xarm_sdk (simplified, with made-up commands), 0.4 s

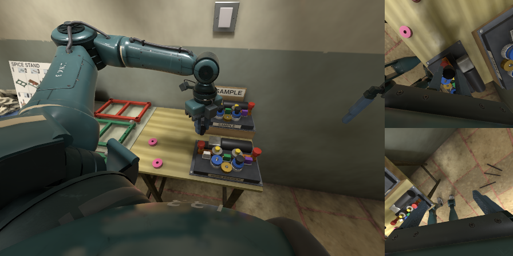R 546 -194 263, 0 0 -100, 0 -100 0, 110. L 389 213 157, 0 0 -100, 94 -35 0, 28. Base. Camera 96 48 478, 59 42 -69, 58 -81 0
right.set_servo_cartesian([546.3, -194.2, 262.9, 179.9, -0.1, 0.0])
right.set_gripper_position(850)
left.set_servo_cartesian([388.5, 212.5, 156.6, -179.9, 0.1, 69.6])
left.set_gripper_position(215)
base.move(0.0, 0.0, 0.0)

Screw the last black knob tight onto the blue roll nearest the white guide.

right.set_servo_cartesian([546.4, -194.4, 262.9, 180.0, -0.1, 0.0])
left.set_servo_cartesian([366.1, 134.5, 134.3, -180.2, 0.0, 76.3])
left.set_gripper_position(169)
